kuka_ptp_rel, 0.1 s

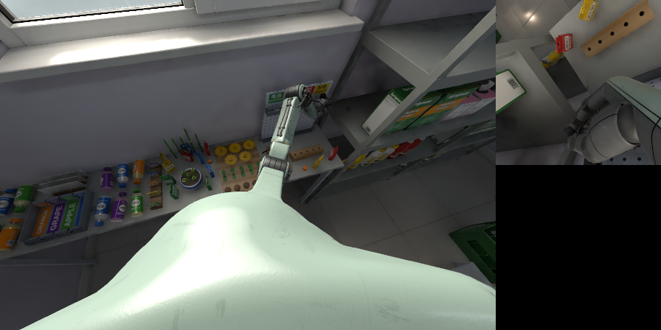R joints 27 43 67 -34 -71 -147, 718 -504 1112, 44 -90 -4, -13 -2 -99, 0, tips 20 49 148, 30 66 150, 9 66 150, -13 52 67. Torso joints 716. Base. Camera 96 -9 1679, 50 -7 -87, -14 -99 0

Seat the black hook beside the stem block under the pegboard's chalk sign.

PTP_REL {A1 0.06, A2 0.46, A3 -0.45, A4 0.47, A5 -0.61, A6 0.01}
GRIP(0.6)
